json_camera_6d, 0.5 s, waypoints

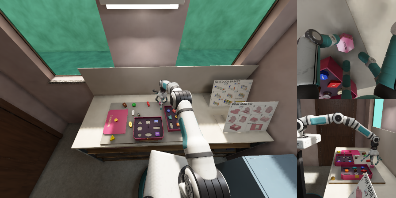R 142 23 1107, 0 66 75, 98 -14 13, 53, tips 0 -34 146, 113 -37 129, 20 28 146, -20 28 146, -112 -37 129. Base. Camera 921, 0 -65 -76
{"arm": {"position": [0.142, 0.023, 1.107], "rotation": [-0.195, -0.741, 0.643, 0.981, -0.145, 0.131], "gripper": 0.053, "thumb": [0.000, -0.034, 0.146], "index": [0.113, -0.037, 0.129], "middle": [0.020, 0.028, 0.146], "ring": [-0.020, 0.028, 0.146], "little": [-0.112, -0.037, 0.129]}, "base": [0.000, 0.000, 0.000]}

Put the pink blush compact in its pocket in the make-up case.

{"arm": {"position": [0.142, 0.042, 1.128], "rotation": [-0.196, -0.742, 0.641, 0.981, -0.145, 0.131], "gripper": 0.053, "thumb": [0.000, -0.034, 0.146], "index": [0.113, -0.037, 0.129], "middle": [0.021, 0.029, 0.146], "ring": [-0.020, 0.028, 0.146], "little": [-0.112, -0.037, 0.130]}, "base": [0.000, 0.000, 0.000]}
